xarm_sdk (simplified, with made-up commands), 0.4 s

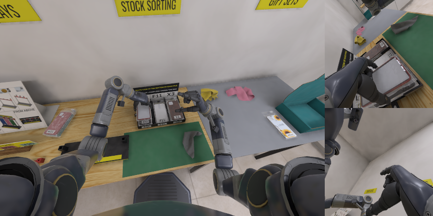R 416 -73 282, 0 100 0, 0 0 100, 71, tips 15 -12 123, 15 105 124, 6 43 74, -10 40 66, -21 39 60. L 526 120 92, 0 0 -100, -16 99 0, 59, tips 15 4 124, 15 -96 126, 6 -45 63, -10 -42 56, -22 -42 51. Base. Head 0 53. Camera 108 0 655, 60 0 -80, 0 -100 0
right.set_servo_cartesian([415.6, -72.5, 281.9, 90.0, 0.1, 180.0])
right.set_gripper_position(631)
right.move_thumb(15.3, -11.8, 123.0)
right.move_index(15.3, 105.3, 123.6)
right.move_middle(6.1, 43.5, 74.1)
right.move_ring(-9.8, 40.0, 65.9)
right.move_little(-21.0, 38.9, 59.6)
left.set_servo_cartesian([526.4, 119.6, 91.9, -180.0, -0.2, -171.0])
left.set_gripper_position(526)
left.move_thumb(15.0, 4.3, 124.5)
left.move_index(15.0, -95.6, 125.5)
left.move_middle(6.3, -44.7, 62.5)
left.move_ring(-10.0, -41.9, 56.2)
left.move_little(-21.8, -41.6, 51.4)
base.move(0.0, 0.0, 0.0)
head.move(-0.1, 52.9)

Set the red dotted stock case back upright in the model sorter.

right.set_servo_cartesian([415.5, -72.6, 281.9, 90.0, 0.1, 180.0])
right.set_gripper_position(630)
right.move_thumb(15.3, -11.3, 123.1)
right.move_index(15.3, 104.8, 123.7)
right.move_middle(6.1, 44.0, 73.4)
right.move_ring(-9.9, 40.0, 65.9)
right.move_little(-20.7, 38.8, 59.7)
left.set_servo_cartesian([519.6, 119.3, 109.0, -178.9, 0.1, -171.0])
left.set_gripper_position(390)
left.move_thumb(15.0, -4.5, 125.7)
left.move_index(15.1, -87.4, 126.6)
left.move_ring(-10.5, -41.5, 56.7)
left.move_little(-21.1, -40.7, 52.0)
base.move(0.0, 0.1, 0.0)
head.move(0.1, 52.9)
